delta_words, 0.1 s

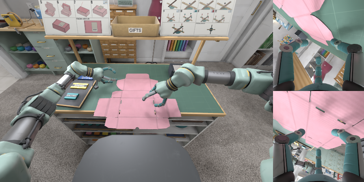R 84 458 378, -52 84 16, -15 9 -98, 81, tips 0 -50 147, 42 24 147, -42 24 147. L -168 469 583, 78 53 33, -56 83 1, 68, tips 0 46 146, 35 -20 146, -35 -20 146. Base. Head 0 46. Camera 545, 0 72 69, 100 0 0

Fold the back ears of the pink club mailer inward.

R left 12 down 3 near 20 tipnear 1 ccw 2 tipright 2 close 7t500504500i497498500m503499500 L left 4 down 18 away 11 tipnear 7 ccw 6 tipright 5 open 1t500499500i504498500m496498500
